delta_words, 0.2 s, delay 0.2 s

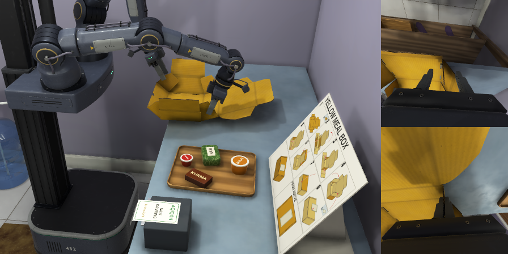R 86 741 1312, -34 94 3, -9 0 -100, 2. L -105 707 1569, 44 90 -4, 9 0 100, 56. Base. Camera 1593, 1 53 85, 100 -2 0

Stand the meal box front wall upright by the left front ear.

R right 0 tipaway 0 close 2 L right 3 down 10 near 9 tipaway 0 close 34 B500500500
